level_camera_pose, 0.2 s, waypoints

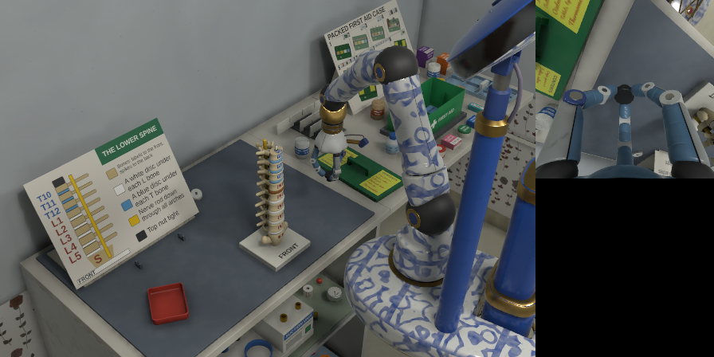R 171 1190 1573, 1 100 -2, -68 -1 -74, 25, tips 0 -21 146, 17 9 146, -18 10 146. Base. Camera 2102, 0 61 79, 100 1 0
R543798643501600498432499426025t500500500i500500500m500500500 B500500500

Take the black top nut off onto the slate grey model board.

R543814643501600499422500437011t500507498i491495496m510494495
